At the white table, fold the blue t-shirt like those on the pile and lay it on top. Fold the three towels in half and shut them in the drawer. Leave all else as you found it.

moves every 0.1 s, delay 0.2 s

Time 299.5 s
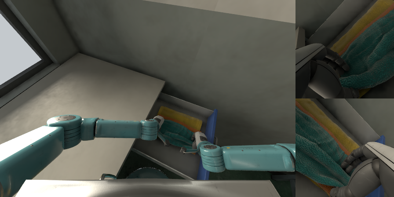C555 R560657284496600493542508590050t515514624i521579625m504578625e618578256 L514657305496600493458492409046t515484624i521424626m504423625e433592280 E500555

R499499496498500501500 L498499496498500501500
R498499496498500501500 L498499496498500501500
R498499496498500501500 L499499497498500501500
R499499497498500501500 L499499497498500501500
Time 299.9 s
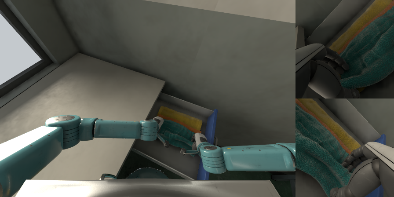C555 R559657282495599491542511590048t515515624i521578625m504579625e618577257 L513657303496599491458490410048t515485624i521422626m504422625e432592280 E500555

R499499497 L499499497
R499499498499500500500 L499499498
hold
hold
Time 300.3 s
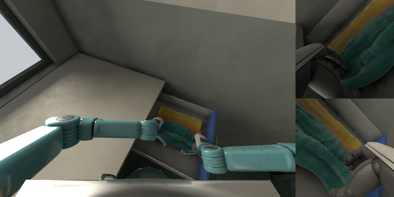C555 R558656281494599488542513590048t515515624i521578625m504579625e618577257 L512656302494599488459487410048t515485624i521422626m504422625e432592280 E500555

hold
hold
L499500500
hold
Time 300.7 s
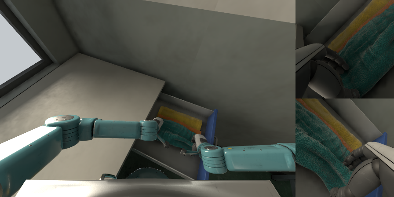C555 R558656281494599488542514590048t515515624i521578625m504579625e618577257 L512656302494599488459487410048t515485624i521422626m504422625e432592280 E500555

hold
hold
R499498500 L499497500499500500500
R498496501500499500500 L499495499
R495494502 L498493499
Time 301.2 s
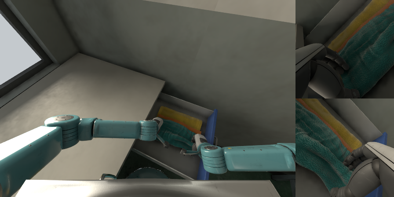C555 R558656281494599488542514590048t515515624i521578625m504579625e618577257 L512656302494599488459487410048t515485624i521422626m504422625e432592280 E500555

R492494502 L498493499
R489496501 L498493500
R487499499 L498493500
R489502497 L498493500
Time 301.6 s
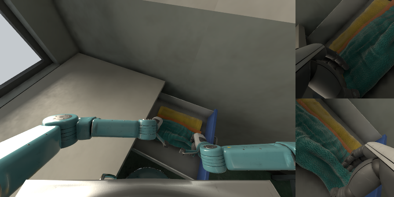C555 R556654281494599487541514590048t515515624i521578625m504579625e617577258 L511654301494599487459486410048t515485624i521422626m504422625e430591281 E500555

R491504497 L497493499
R493506496499500500500 L497493499
R495506495498500501500 L498493500
R497505494 L498493500
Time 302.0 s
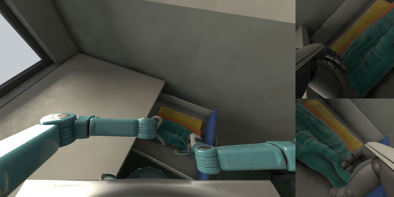C555 R552655280494599487541514590048t515515624i521578625m504579625e614581259 L510651301494599487458486410048t515485624i521422626m504422625e429590281 E500555

R497504493 L498493499e498495504
R496502492499500500500 L498493499
R496501491498500501500 L498493499
R496500491 L498493500
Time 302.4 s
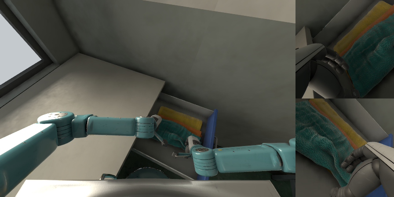C555 R550657278493599486541516590048t515515624i521578625m504579625e612583259 L509648301494599487459486410048t515485624i521422626m504422625e428589282 E500555

R496499491 L497493500
R496497490499500500500e497502502 L497493500
R496495490 L498493500
R496493492499500500500 L498493499
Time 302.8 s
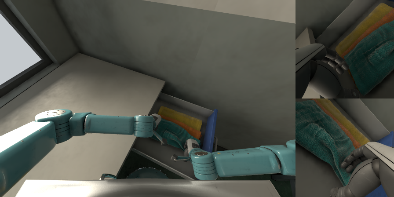C555 R548657274492598484541517590048t515515624i521578625m504579625e611584258 L508644301494599487459486410048t515485624i521422626m504422625e427588283 E500555

R497492493 L498493499
R498494496
L500498500
hold
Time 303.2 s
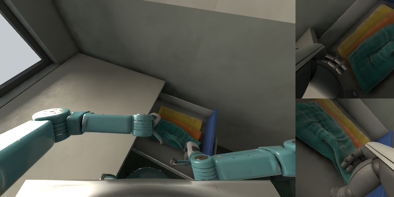C555 R546654270492598483541519589048t515515624i521578625m504579625e611585258 L507641301494599487459486410048t515485624i521422626m504422625e426587284 E500555

L500500500
hold
hold
R499500500
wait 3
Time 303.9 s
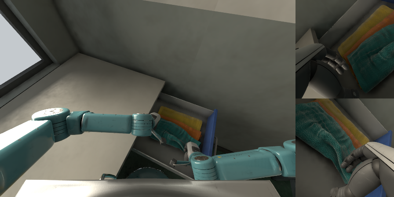C555 R546653270492598483541519589048t515515624i521578625m504579625e610585258 L507641301494599487459486410048t515485624i521422626m504422625e425587284 E500555

R500499500 L502499499499504500500t500505500i500494500m500495500
R500498500 L505499499499508501500t500511500i500489500m500489500
R500498499 L507499498500512501500t500516500i500484500m500484500
R501498499 L509500497500515500500t500518500i500484500m500482500
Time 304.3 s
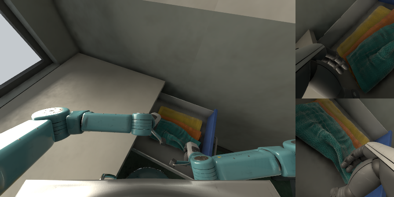C555 R546653270492598483541519589048t515515624i521578625m504579625e610585259 L507641300494599487455485412052t515487624i521419626m504420625e425586284 E500555

R500498499 L510500498500516500500t501518499i500486500m500482500
R500498499500500501500 L510500498499516500500i500491499m500487500e505490508
R500498499 L511499498499516500500t500507499i500493499
L511499498500516500500
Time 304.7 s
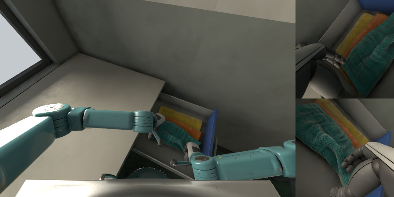C555 R546652269492598483541519589048t515515624i521578625m504579625e611585258 L511641299490599488437485424095t515508624i522399626m504398626e427584286 E500555

R500499499 L511501498500516500500
R500499499 L511501499499516500500
R500499498 L511501500500516500500
L511502501500516500500
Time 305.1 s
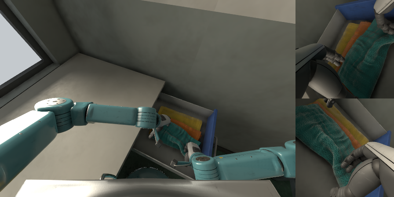C555 R546652269492598483541519589048t515515624i521578625m504579625e611584258 L516641299487599491421484441096t515512623i522395624m504394625e429581289 E500555

R499500498 L511503501500516500500
R499500498 L512503502500516500500
R499500498 L513504501500516500500
R499500498 L514504501500516500500
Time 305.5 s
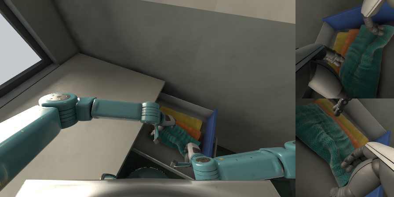C555 R546652268492598483541519589048t515515624i521578625m504579625e611585258 L521642299485599494409484462096t515512623i522395624m504394625e433578292 E500555

R499500498 L517505499500515500500
R499500498 L520506497500514500500e523495503
R500502497 L526509494500513500500
R500503497 L532511493500511500500e533508492
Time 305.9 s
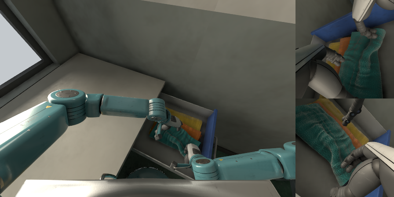C555 R545652267492598483541519589048t515515624i521578625m504579625e611585258 L527644299484599497403484484096t515512623i522395624m504394625e440576294 E500555

R501505498 L532515490500509499500e532518484
R501506498 L526517491500508499500e528521479
R501507499 L517517493e519520480
R500506499 L509515495e511517484
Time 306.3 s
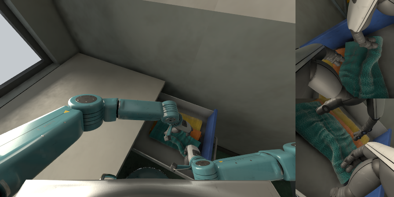C555 R545653266492598483541519589048t515515624i521578625m504579625e610586257 L540649296484599500401484499096t515512623i522395624m504394625e454578291 E500555

R500504500 L503509498e505510491
L501503499
hold
L500500500
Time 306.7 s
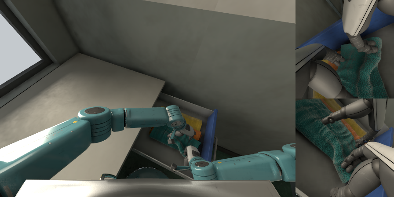C555 R546655266492598483541519589048t515515624i521578625m504579625e610586256 L544655294484599500401484502096t515512623i522395624m504394625e459585284 E500555

hold
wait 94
R500496500499501499500 L496499502
R501492501 L491498504500499500500
R503490503500499500500 L485498507500497500500
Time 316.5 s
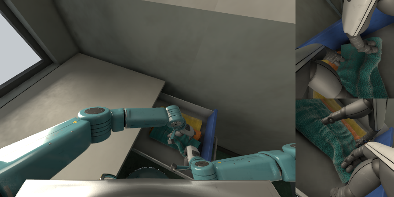C555 R546655266492598483541519589048t515515624i521578625m504579625e610586256 L544655294484599500401484502096t515512623i522395624m504394625e459585284 E500555

R505490504500497500500 L481500508500495500500
R508491506501495499500 L480501508500495500500
R511491509502493499500 L479502507500496500500
R514491512502492499500 L481502504500497500500
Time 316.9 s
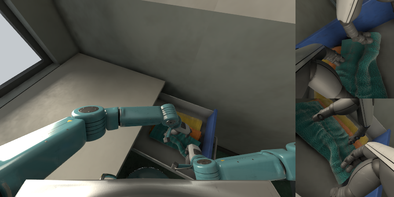C555 R547652267492598482540519590048t515515624i521578625m504579625e612584257 L538654297484599500401484497096t515512623i522395624m504394625e453585285 E500555

R515491515502491500500e517477501 L484502499500497500500
R517491518503491499500e518475499 L487502494
R520490521504491499500e518474495 L488501491
R521488523505491499500e519472492 L489500489
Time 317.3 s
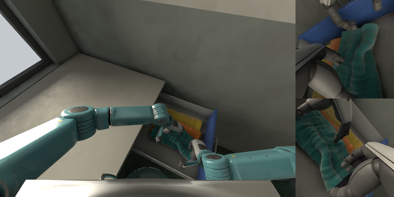C555 R553648272496599484529516594048t515515624i521578625m504579625e618577257 L530655298485599499402485492096t515512623i522395624m504394625e445587286 E500555

R522487524505491499500 L489500488
R522487523506490499500 L489500489
R523488521506490499500 L490500489
R523487519507491500500 L490499488
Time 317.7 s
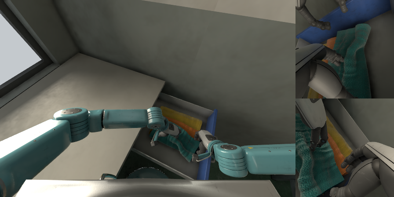C555 R561643282499600490516510598048t515515624i521578625m504579625e626565254 L525655294485599499402484492096t515512623i522395624m504394625e439588284 E500555

R523486516507491500500 L489499488
R523487511507491500500 L490499488500500501500
R523488507508491501500 L491499488500500502500
R524490501508491501500 L492500488
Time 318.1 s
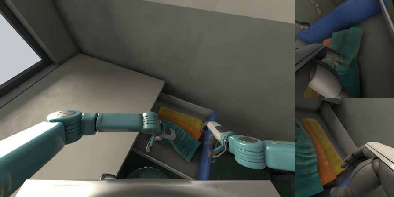C555 R571637291500600500502500600048t515515624i521578625m504579625e632554245 L520655289485599499402485492096t515512623i522395624m504394625e434589283 E500555

R525492497507491501500 L491502489499500501500
R524495494507491501500 L491503489499500502500
R523497491507491501500 L492502490
R521499489506492501500 L493501490500500501500
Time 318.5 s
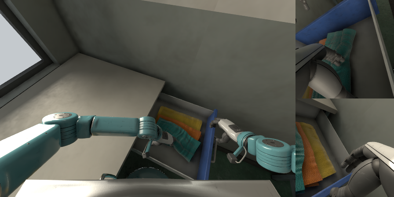C555 R582633292499599511488489599048t515516624i521578625m504579625e636544233 L516655284483598499402483492096t515512623i522395624m504394625e430590282 E500555

R518500489505493501500 L493500492
R515501491505493501500 L495495494
R513501492504493501500 L497490496
R510501493503495501500e499498488 L499485498e498494507
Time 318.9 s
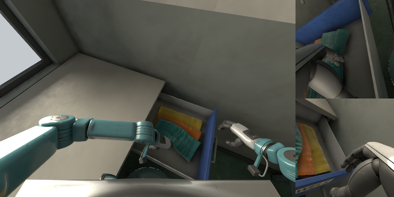C555 R590632288495598520477480595048t515516624i521578625m504579625e636536224 L513655280481598498402481492096t515512623i522395624m504394625e428591280 E500555

R506501494502497501500 L500484500
R502501497 L500489501
R501501499500499500500
R500500500
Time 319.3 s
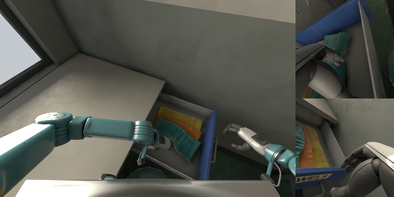C555 R595632285492597524470475592048t515516624i521578625m504579625e636534219 L512649279481598499402481492096t515512623i522395624m504394625e426589282 E500555

hold
hold
hold
hold
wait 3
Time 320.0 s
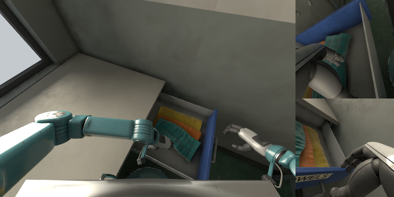C555 R595632285492597524469475592048t515516624i521578625m504579625e636534219 L512648279481598498402481492096t515512623i522395624m504394625e426588282 E500555

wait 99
L501490504500498499500
L502479510500495497500
L501470517501492496500
L498465521501489495500
L491464526501487495500
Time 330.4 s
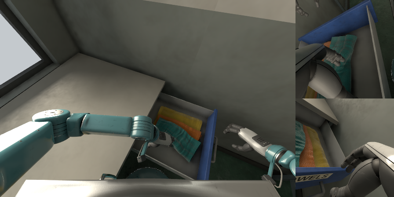C555 R595632285492597524469475592048t515516624i521578625m504579625e635534219 L513643282484599498402484487096t515512623i522395624m504394625e425587283 E500555

L483466528501486495500
L475470523502485495500
L469475517502485496500
L463480515502485497500
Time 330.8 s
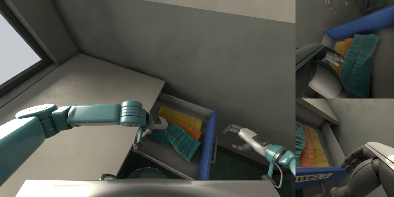C555 R595632285492597524469475592048t515516624i521578625m504579625e635534219 L508627293492600497406492468096t515512623i522395624m504394625e418583285 E500555

L460483516502485497500e461486485
L458486516501485497500e461484482
L458488515501485497500e463485480
L457490512501486499500
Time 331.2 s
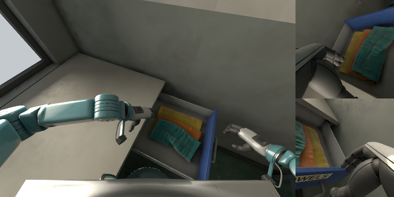C555 R595632285492597524469475592048t515516624i521578625m504579625e636535219 L492619299498600499415498447096t515512623i522395624m504394625e403578280 E500555

L457492508500488500500
L455493504500488500500
L455494501500488500500
L464496500500491501500
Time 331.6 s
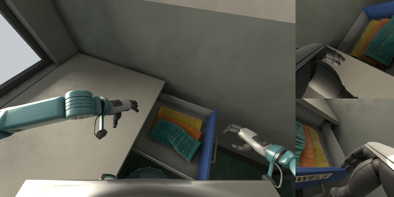C555 R595632285492597524469475592048t515516624i521578625m504579625e636534219 L474615304500600500427500431096t515512623i522395624m504394625e387571270 E500555

L475499499500494501500
L488500500500496500500
L496500500
L500500500
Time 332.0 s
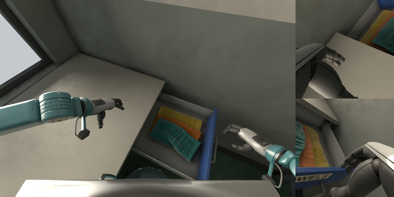C555 R595632285492597524469475592048t515516624i521578625m504579625e636534219 L460613304500600500436500423096t515512623i522395624m504394625e377564260 E500555

hold
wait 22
R501501500
R502504498499499499500
R506511494495497497500
